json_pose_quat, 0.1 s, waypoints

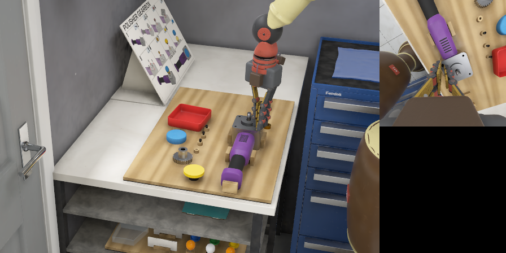R 471 -60 100, 0 -1 -100, 90 -44 0, 7. Base. Camera 385 1549 943, 15 -87 -48, -98 -19 2
{"arm": {"position": [0.471, -0.060, 0.100], "rotation": [0.002, 0.849, 0.528, -0.003], "gripper": 0.007}, "base": [0.000, 0.000, 0.000]}

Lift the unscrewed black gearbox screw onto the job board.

{"arm": {"position": [0.472, -0.061, 0.098], "rotation": [-0.001, 0.851, 0.525, -0.003], "gripper": 0.000}}
